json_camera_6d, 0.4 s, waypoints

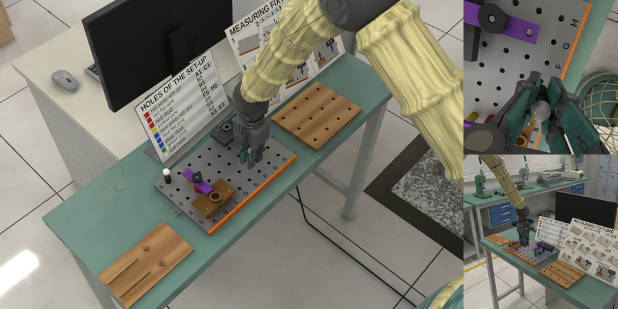R 52 6 1386, 3 61 79, 71 54 -44, 13. Camera 1212, -3 -61 -79
{"arm": {"position": [0.052, 0.006, 1.386], "rotation": [0.701, -0.578, 0.418, 0.713, 0.543, -0.444], "gripper": 0.013}}

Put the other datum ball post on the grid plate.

{"arm": {"position": [0.047, 0.045, 1.416], "rotation": [0.706, -0.571, 0.419, 0.708, 0.549, -0.445], "gripper": 0.000}}
